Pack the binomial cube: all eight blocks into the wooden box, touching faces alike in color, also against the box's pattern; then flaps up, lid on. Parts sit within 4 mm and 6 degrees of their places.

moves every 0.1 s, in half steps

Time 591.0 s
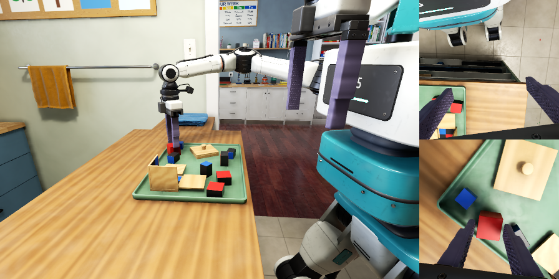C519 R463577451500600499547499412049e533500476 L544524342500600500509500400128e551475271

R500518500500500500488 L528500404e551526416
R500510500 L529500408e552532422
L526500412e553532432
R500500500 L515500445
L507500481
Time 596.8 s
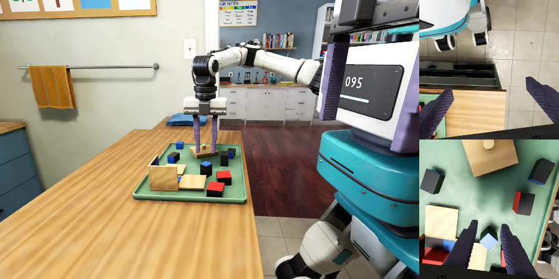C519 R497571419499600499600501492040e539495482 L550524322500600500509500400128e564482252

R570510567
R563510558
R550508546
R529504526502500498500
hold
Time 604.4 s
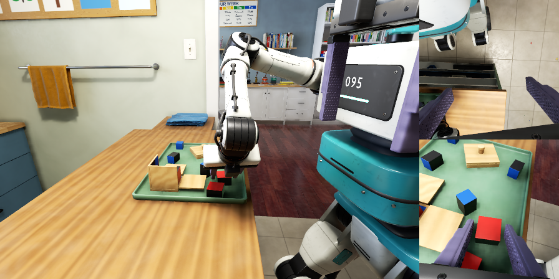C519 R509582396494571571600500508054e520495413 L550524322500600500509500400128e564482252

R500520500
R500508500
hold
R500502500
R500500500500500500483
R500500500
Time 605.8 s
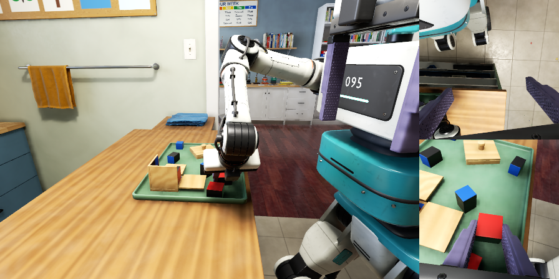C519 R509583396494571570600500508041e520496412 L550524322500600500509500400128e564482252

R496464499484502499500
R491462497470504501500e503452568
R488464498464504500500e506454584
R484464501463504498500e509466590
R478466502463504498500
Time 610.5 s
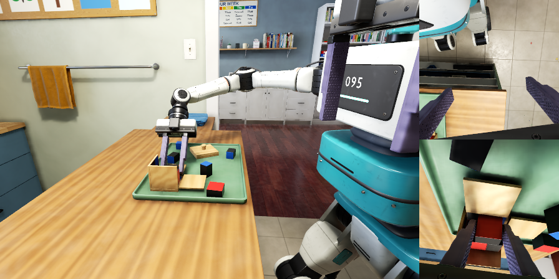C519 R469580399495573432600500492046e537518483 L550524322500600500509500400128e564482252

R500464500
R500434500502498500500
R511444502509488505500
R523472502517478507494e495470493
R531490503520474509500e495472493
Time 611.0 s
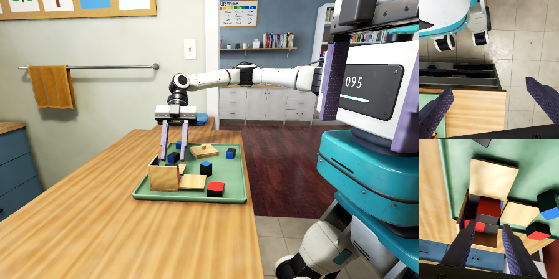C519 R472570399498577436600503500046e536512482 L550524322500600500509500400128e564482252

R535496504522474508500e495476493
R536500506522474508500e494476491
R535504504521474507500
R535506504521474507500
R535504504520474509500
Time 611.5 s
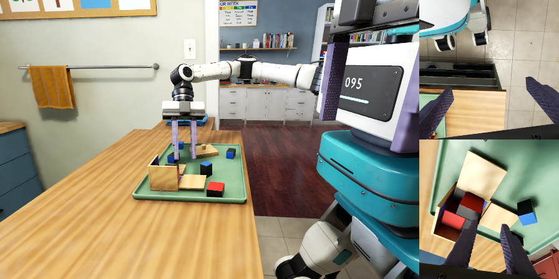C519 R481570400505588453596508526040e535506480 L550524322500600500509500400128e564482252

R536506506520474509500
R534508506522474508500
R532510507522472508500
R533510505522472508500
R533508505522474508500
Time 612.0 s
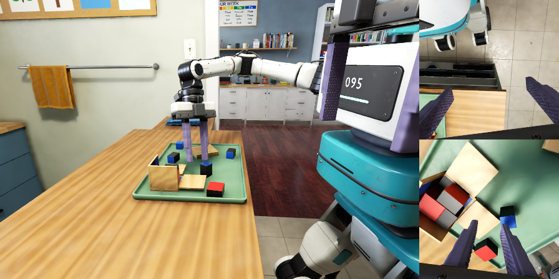C519 R490572402506596473586509551040e534503478 L550524322500600500509500400128e564482252

R532508507522474508500
R532508507521474507500
R529508505521474507500e491478481
R525508506522474508500
R519506505520476509500
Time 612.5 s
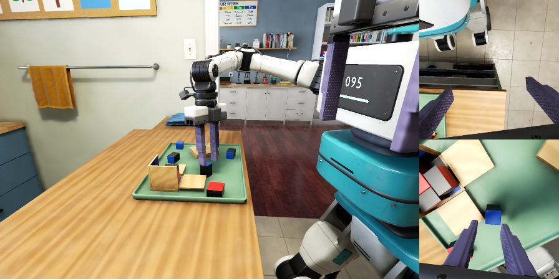C519 R498574404502600495570502571040e531498473 L550524322500600500509500400128e564482252

R511504502511484504500
R502500502
R500500500500500500500
hold
hold
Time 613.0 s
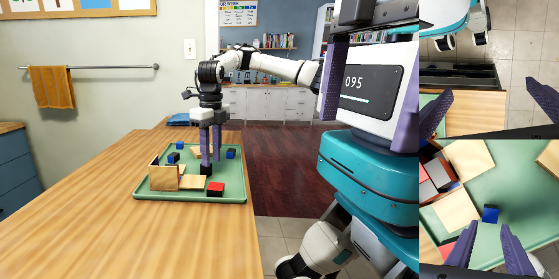C519 R500575404500600500565500576040e531497472 L550524322500600500509500400128e564482252

hold
hold
R502516500500498500500
R502530500500496500500
R500530500
R500520500
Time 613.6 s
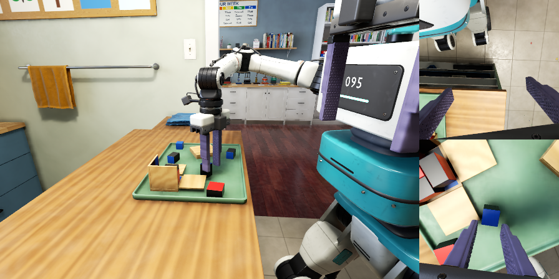C519 R500579404500600500564500577040e530499472 L550524322500600500509500400128e564482252

hold
hold
hold
R500500500500500500483
hold
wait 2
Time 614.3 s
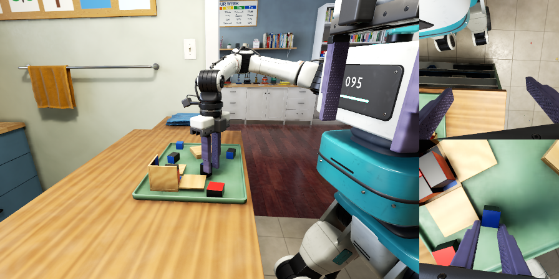C519 R500580404500600500564500577027e530500472 L550524322500600500509500400128e564482252

hold
hold
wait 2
R500488500
R500472500500498500500
R496458501500486500500
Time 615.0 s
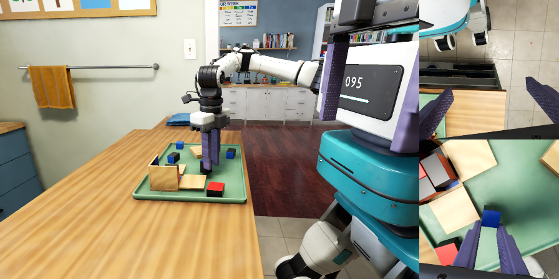C519 R500577404500600500562500578027e530499472 L550524322500600500509500400128e564482252

R492450499500474500500e506476499
R489448496500470500500
R485450492500470500500
R476454492500468500500
R468458491500468500500
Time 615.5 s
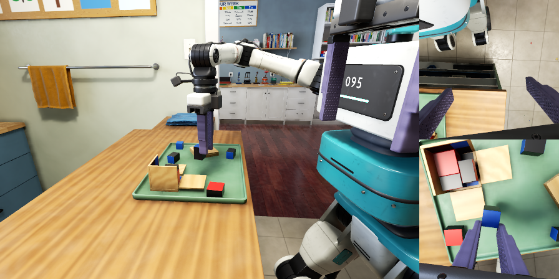C519 R495563403500600500537500593027e530494470 L550524322500600500509500400128e564482252

R463466486500468500500
R459476485500468500500
R459490487500468500500
R466500490500472500500e488500478
R481504493500482502500
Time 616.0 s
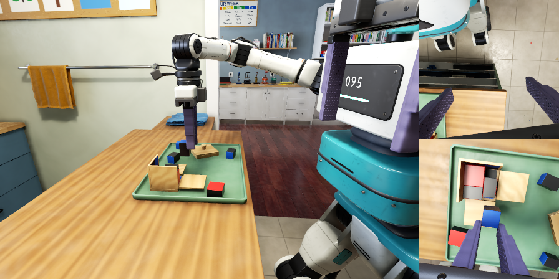C519 R485559399501600500510500600027e526493462 L550524322500600500509500400128e564482252

hold
hold
hold
R498530500
R498560498498502502500
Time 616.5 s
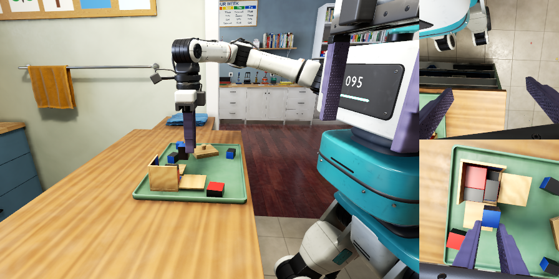C519 R485564399500600500509500600027e526494462 L550524322500600500509500400128e564482252

R498574498
R497568496500502502500e494524499
R497548496
R494524499
R488508502
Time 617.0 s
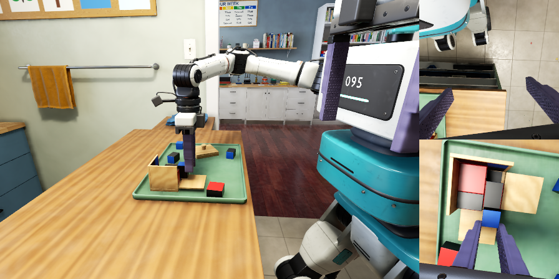C519 R484577398499600500510500600027e524500462 L550524322500600500509500400128e564482252

R484502501
R480500499
R482500499
R488502500
R496506499
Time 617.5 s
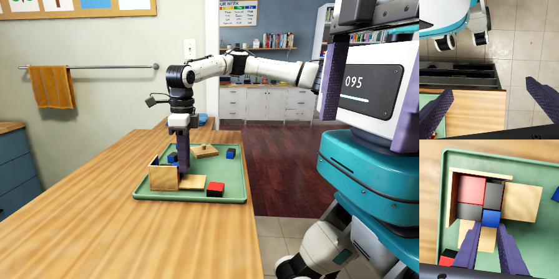C519 R479577398499600500510500600027e523501460 L550524322500600500509500400128e564482252

R500508500
R500508500500500500510
R500506500500500500505
R500502500
hold
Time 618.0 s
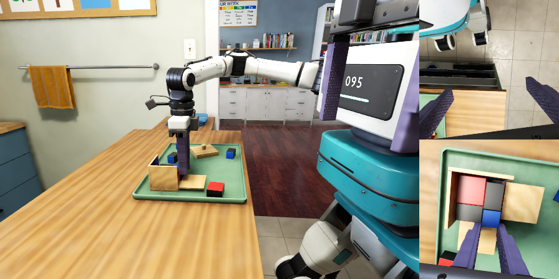C519 R480579398499600500510500600031e523502460 L550524322500600500509500400128e564482252

hold
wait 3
R506500501
R512500500
R511500504
R506500511
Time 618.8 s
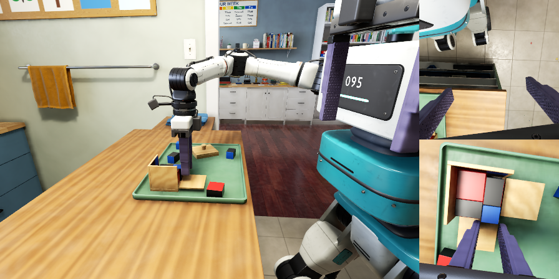C519 R481579399499600500510500600032e523502461 L550524322500600500509500400128e564482252

R504508522
R503516530
R497514521
R491504508
R490500500
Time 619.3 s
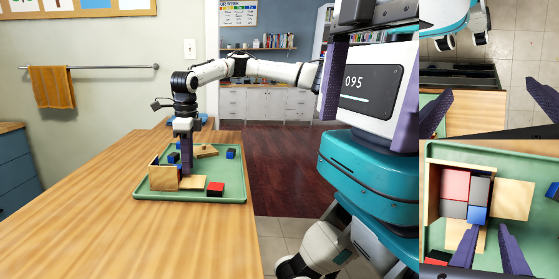C519 R481581404499600500510500600032e525504464 L550524322500600500509500400128e564482252

R490500500
hold
hold
hold
R508488501e505486503
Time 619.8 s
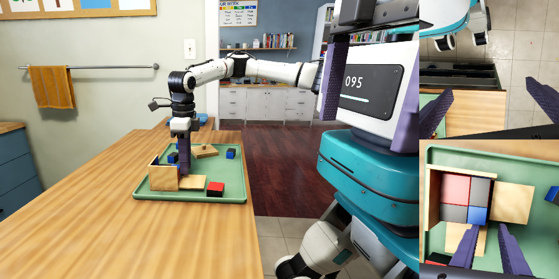C519 R480581404499600500510500600032e524504464 L550524322500600500509500400128e564482252

R517474495
R531464477500504500500
R541466455500508498522
R549478441500508498500
R554494438500506500500
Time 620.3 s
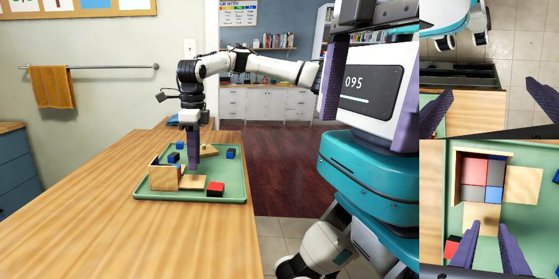C519 R489573395499600500514500599032e524499461 L550524322500600500509500400128e564482252

R554504438500508500500e488488466
R552510438500508498500e487490462
R546512446500508498500e488496464
R537510457500506498500e491498473
R520506476
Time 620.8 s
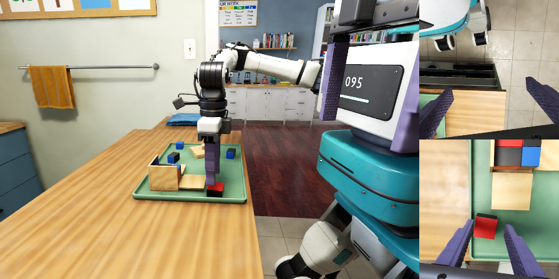C519 R502576380500600500521500598054e521497452 L550524322500600500509500400128e564482252

R507502493
hold
hold
R500520500498502500500
R500538500498504500500
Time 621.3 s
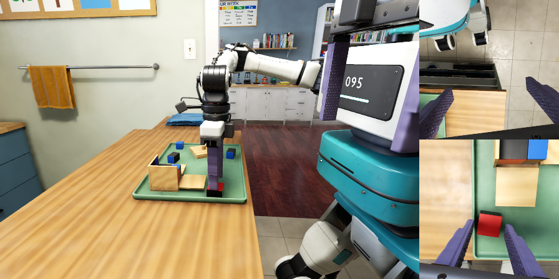C519 R503579379500600499522501598054e521498451 L550524322500600500509500400128e564482252

R498536500
R498522500
R500510500
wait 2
R500500500500500500483
hold
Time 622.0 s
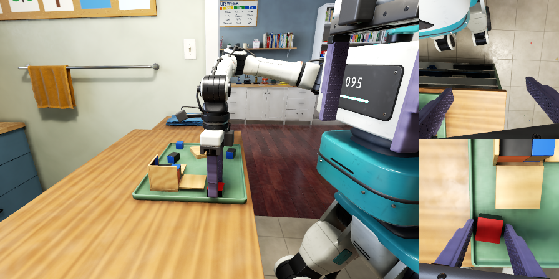C519 R502583379500600499523501597054e520501451 L550524322500600500509500400128e564482252

hold
hold
hold
hold
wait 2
R500486500
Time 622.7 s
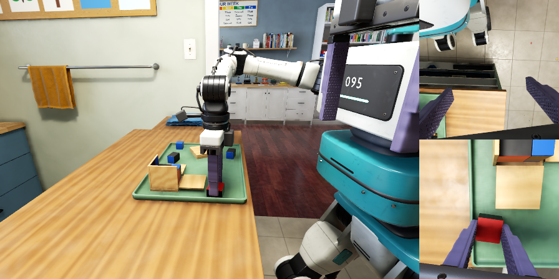C519 R503583379500600499523501597041e520501451 L550524322500600500509500400128e564482252

R498468500
R489438506500498500500
R476414512502494500500e511462506
R455410520502492500500e511464504
R438424527500492500500e509474503
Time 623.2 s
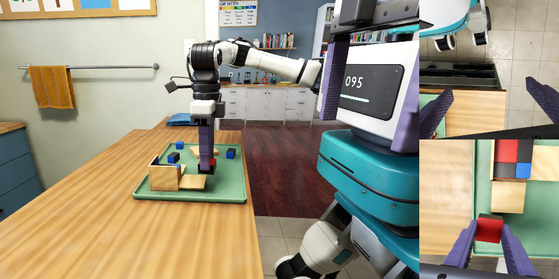C519 R495564382500600500518500598041e522494452 L550524322500600500509500400128e564482252

R423448535500494500500e504488501
R411470539500494500500e499500494
R405492540500492500500e494510487
R407508540500492502500e489516482
R421518536500492502500e489518482
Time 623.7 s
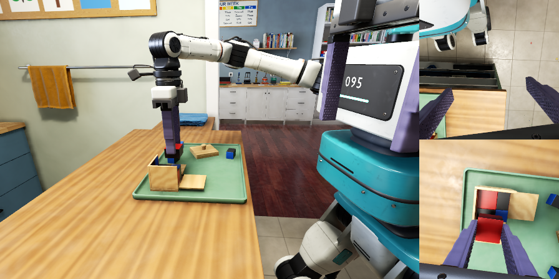C519 R472559393501600499512501599041e521494450 L550524322500600500509500400128e564482252

R438522529500494502500
R464516516503496504500
hold
R498500500500500502500
R500500500
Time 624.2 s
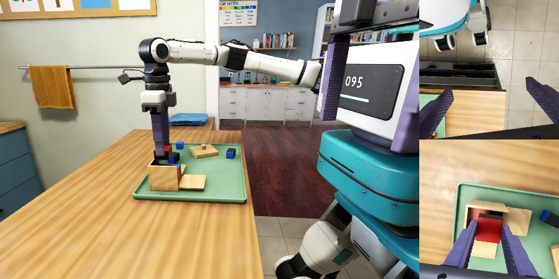C519 R465561396500600500509500600041e520497447 L550524322500600500509500400128e564482252

R500506498
R497526496
R495544495
R495540495
R495524497
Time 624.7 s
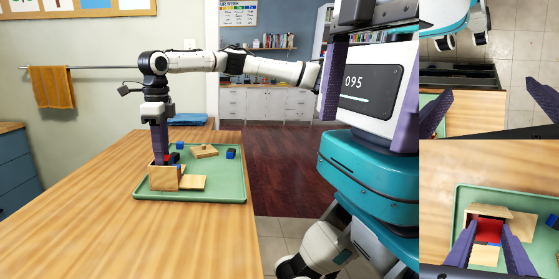C519 R464569395500600500509500600041e519501447 L550524322500600500509500400128e564482252

R495512497500500502500
R498506498500500502510
R500502498500500500505
hold
hold
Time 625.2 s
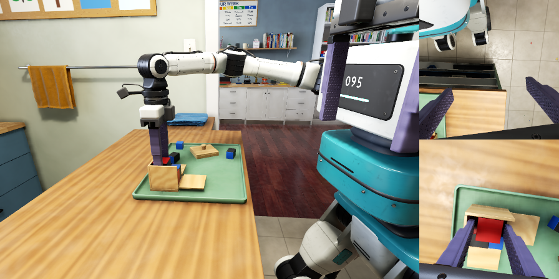C519 R464570395500600500509500600051e519502446 L550524322500600500509500400128e564482252

hold
hold
hold
hold
R500484500
R505466505
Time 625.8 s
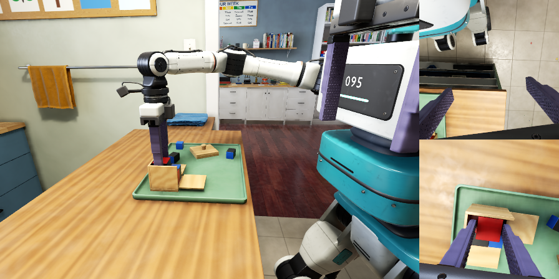C519 R464568395500600500509500600046e519501446 L550524322500600500509500400128e564482252

R529460528500504500500e517472540
R555466551500508500508e531472578
R572484567500510500500e538484595
R579500570500508498500e545496596
R579512570500508498500e550502591
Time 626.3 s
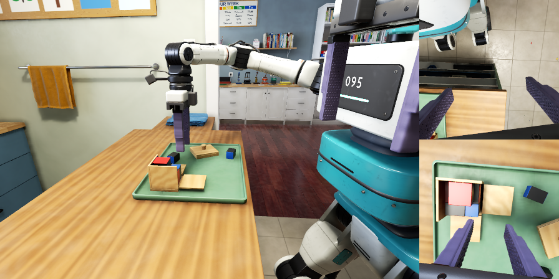C519 R480563410499600499516501599054e527496466 L550524322500600500509500400128e564482252

R579518570500510498500
R579522570500510498500
R576526568502508498500
R576528568502508498500
R576528568500510498500
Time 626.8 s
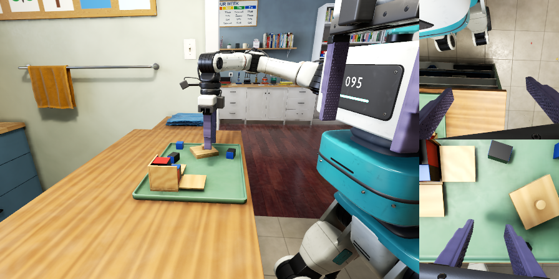C519 R501570428499600500524501597054e544501488 L550524322500600500509500400128e564482252

R576528568500510498500
R574528567502508498500
R564526556502508498500
R552520544500508498500
R529510526500506498500
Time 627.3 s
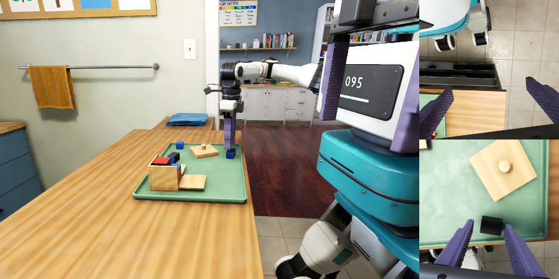C519 R518576443499600499532501595054e565509502 L550524322500600500509500400128e564482252

R510504509
R500500500502500498500
hold
R500502500
R500520500
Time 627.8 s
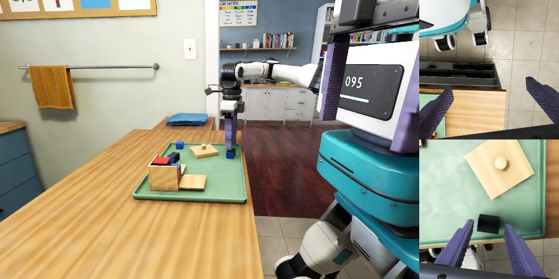C519 R519577444500600500532500595054e566510502 L550524322500600500509500400128e564482252

R500538498
R500534500e498500498
R500520500
R500508500
hold
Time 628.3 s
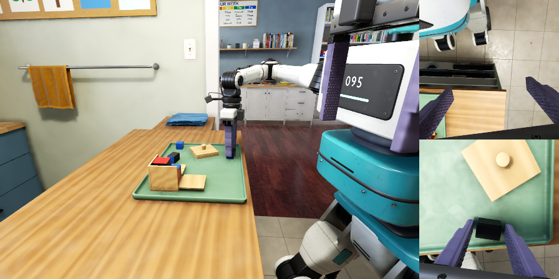C519 R519583444500600500532500595054e566510502 L550524322500600500509500400128e564482252

R500500500
R500500500500500500483
hold
hold
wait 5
R500486500
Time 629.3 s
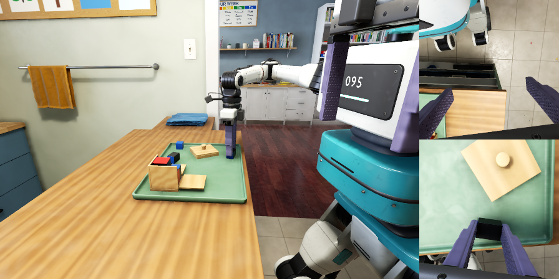C519 R519583444500600500532500595041e566510502 L550524322500600500509500400128e564482252

R498470498500504500500
R486456488500518500500
R474448480502530500500
R460450470502536500500
R456458465500538500500
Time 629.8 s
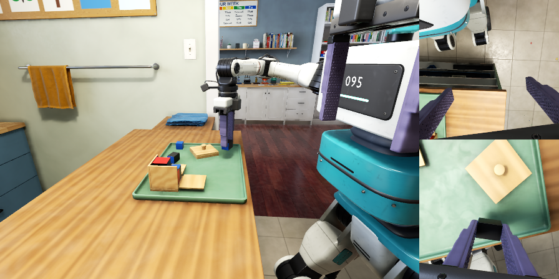C519 R513572439500600500550500587041e559506499 L550524322500600500509500400128e564482252

R451466462500540500500e447466464
R449472460500540500500
R446478458500538500500
R446482456498538502500
R444484457498538502500
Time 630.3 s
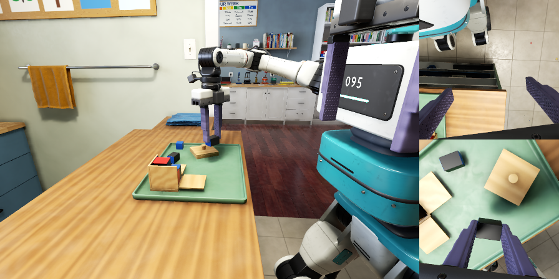C519 R499564428501600500578499562041e545499488 L550524322500600500509500400128e564482252

R444486457500538500500
R444490457500538500500e457480448
R444492457500538502500
R444494457500538502500
R444496455500538502500
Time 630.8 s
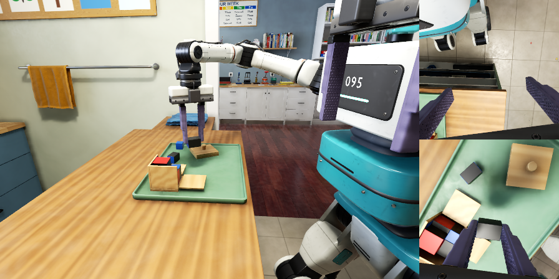C519 R484561417501600500595499530041e532495473 L550524322500600500509500400128e564482252

R444500455500538502500
R444500457500538502500
R451502464500538502500e475496445
R463504472500536502500e483496458
R479502483498522502500e490498477
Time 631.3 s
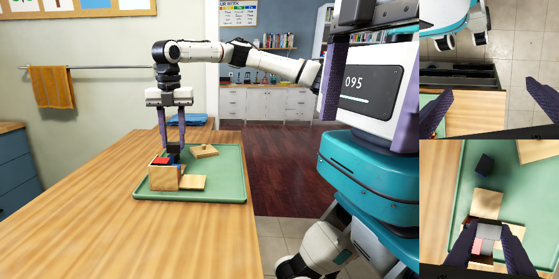C519 R470562406501600500600499495041e524494458 L550524322500600500509500400128e564482252

hold
hold
R500498502500500500500
R500504500
R497524496
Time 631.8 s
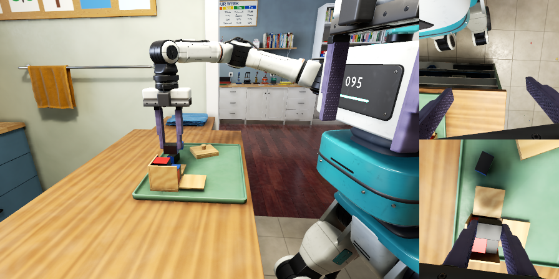C519 R469562405500600500600500491041e524494457 L550524322500600500509500400128e564482252

R495544495
R495542495502498500500
R497524494
R498510488
R497502484
